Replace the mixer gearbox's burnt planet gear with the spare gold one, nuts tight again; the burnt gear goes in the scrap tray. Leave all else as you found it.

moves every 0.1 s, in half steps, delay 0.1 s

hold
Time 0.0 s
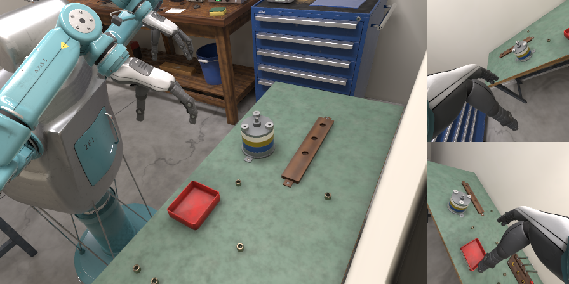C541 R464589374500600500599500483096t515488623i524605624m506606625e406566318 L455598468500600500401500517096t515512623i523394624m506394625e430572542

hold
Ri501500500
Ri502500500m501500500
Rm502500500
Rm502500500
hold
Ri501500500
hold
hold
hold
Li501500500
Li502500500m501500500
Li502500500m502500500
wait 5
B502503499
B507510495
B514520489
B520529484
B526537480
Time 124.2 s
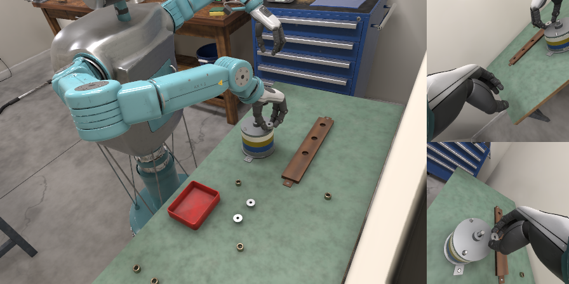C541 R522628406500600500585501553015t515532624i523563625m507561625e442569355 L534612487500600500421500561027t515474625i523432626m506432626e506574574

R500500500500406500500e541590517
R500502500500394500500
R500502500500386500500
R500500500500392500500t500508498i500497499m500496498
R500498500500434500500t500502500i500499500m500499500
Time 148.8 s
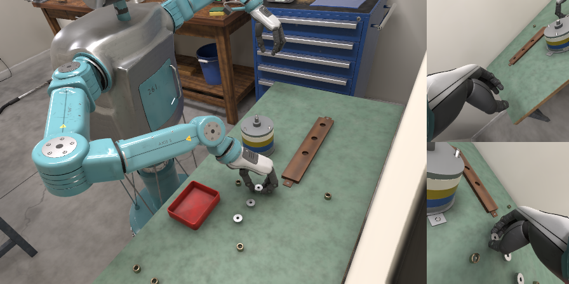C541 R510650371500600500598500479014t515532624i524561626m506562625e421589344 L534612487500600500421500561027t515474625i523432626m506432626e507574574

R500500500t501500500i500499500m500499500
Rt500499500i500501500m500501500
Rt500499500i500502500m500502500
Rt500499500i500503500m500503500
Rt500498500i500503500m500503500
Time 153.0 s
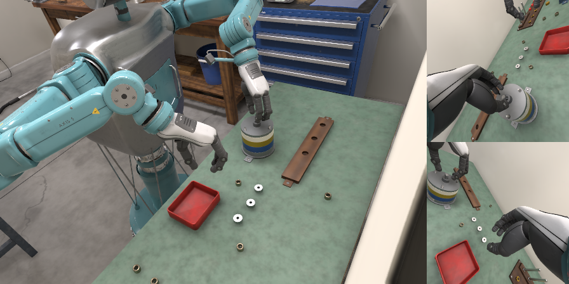C541 R481612358500600500599500487028t515525624i524568626m506568626e389581342 L514623412500600500457500590027t515474625i523432626m506432626e520574506

L500520500
L500512500
L500506500
hold
hold
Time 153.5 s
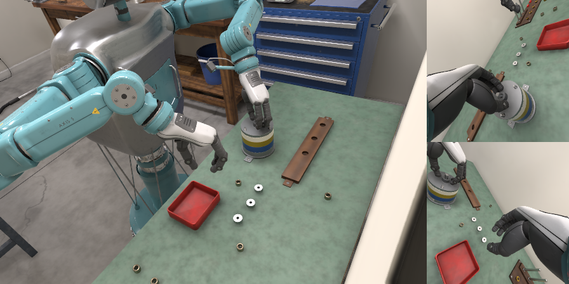C541 R481612358500600500599500487028t515525624i524568626m506568626e389581342 L514628412501600500458500591027t515474625i523432626m506432626e520576506

Lt500493500i500506500m500505500
hold
Lt500494500i500507500m500506500
Lt500500499i500507500m500506500
Lt500495499i500503499m500502499
Lt501486496i499506497m500505497
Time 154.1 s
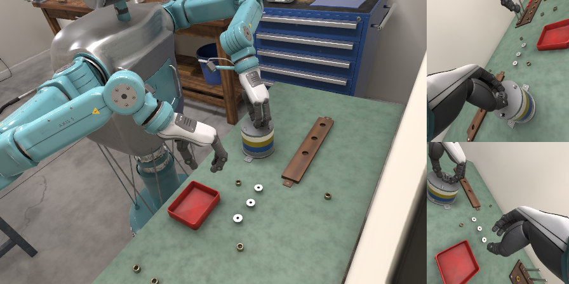C541 R481612358500600500599500487028t515525624i524568626m506568626e389581342 L514628412501600500458500591017t515470625i524438626m506438626e520576506

Lt502477492i498508496m500507495
Lt503476491i498510496m499509495
L500500500i498511496m499510496
Lt502478492
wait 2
L500484500
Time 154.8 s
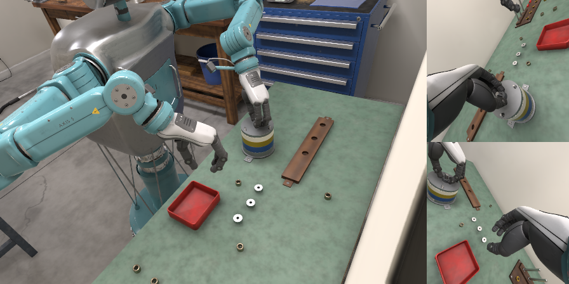C541 R481612358500600500599500487028t515525624i524568626m506568626e389581342 L514628412501600500458500591013t515467624i524439625m506438625e520576506

L500468500
L500456500
L501456501
L506466511
L517478523e504486525
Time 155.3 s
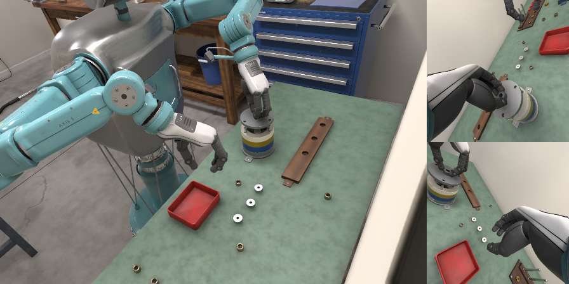C541 R481612358500600500599500487028t515525624i524568626m506568626e389581342 L515620412501600500458500591013t515467624i524439625m506438625e520573506

L533490548500498500500e510490549
L548502572501496501500e514500574
L562516590501496501500e515514594
L567530599500496500500e512526601
L567552597500496500500e506536599
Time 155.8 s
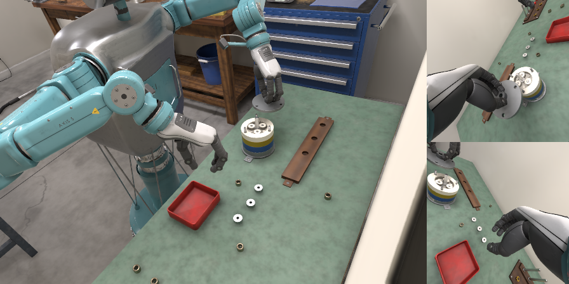C541 R481612358500600500599500487028t515525624i524568626m506568626e389581342 L526620429500600500455500590013t515467624i524439625m506438625e522572521

L559570587e500542588
L542586564501498501500e498546560
L528592541e498548536
L515578519e500540516
L506558508e500528503
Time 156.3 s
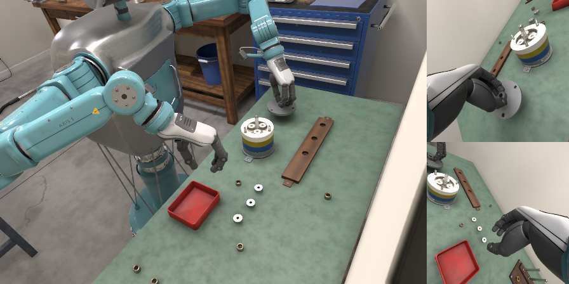C541 R481612358500600500599500487028t515525624i524568626m506568626e389581342 L538640447500600500454499589013t515467624i524439625m506438625e523584540

L500538503e500518500
L500524500e500512497
L499512499e500506497
hold
hold
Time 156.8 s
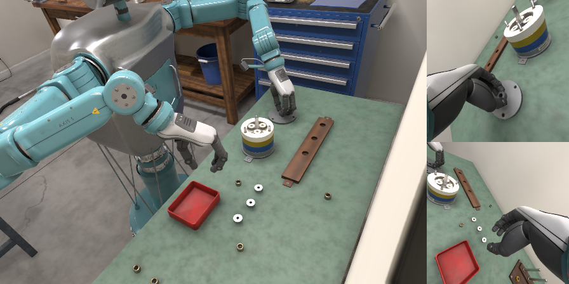C541 R481612358500600500599500487028t515525624i524568626m506568626e389581342 L538648447500600500454500589013t515467624i524439625m506438625e523588541

hold
Lt502489497i499506498m500505498
L500500500t501500500i500501500m500501500
L501498501t500501500i500499500m500499500
Lt500501500i500498500m500498500
L501498499t500501500i500498500m500498500
L501498499t500502500i500497500m500497500
Lt500506500i500494500m500494500
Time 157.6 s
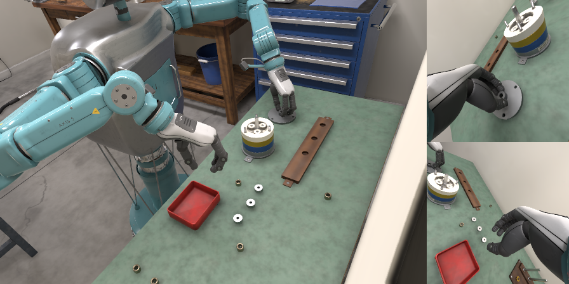C541 R481612358500600500599500487028t515525624i524568626m506568626e389581342 L538648447500600501454499589018t515470625i524437625m506436625e523588541

Lt500506500m500495500
Lt500504500
L500494500i500498500
L500480500t500506500i500493500m500493500
L499458499t500512500i500488500m501488500
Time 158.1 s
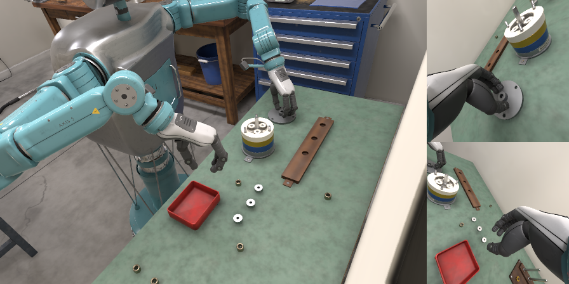C541 R481612358500600500599500487028t515525624i524568626m506568626e389581342 L538647447500600501454499589030t515476625i524430626m506431625e523588541

L495432493t500516500i500484500m501484500
L488416484t500518500i500483500m500483500
L474406463t500518500i500483500m500483500e502450467
L460412440500502500500t500518499i500485500m500483500e502448443
L447430421500504500500t501514498i499490499m500486499e500454425
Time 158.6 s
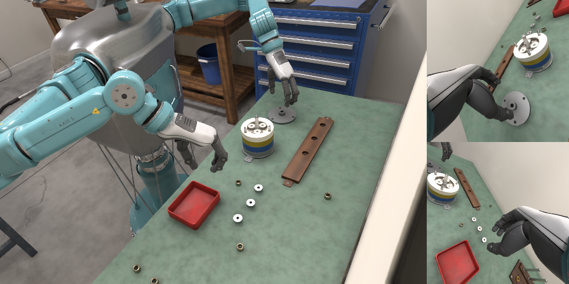C541 R481612358500600500599500487028t515525624i524568626m506568626e389581342 L536629444500600500454500589076t515498625i524407626m506408626e523579538

L438452410500504500500i500493498e496466411
L433474403500504500500m500496500e491478401
L435494405500504500500e486486402
L446516420
L460532443499502499500
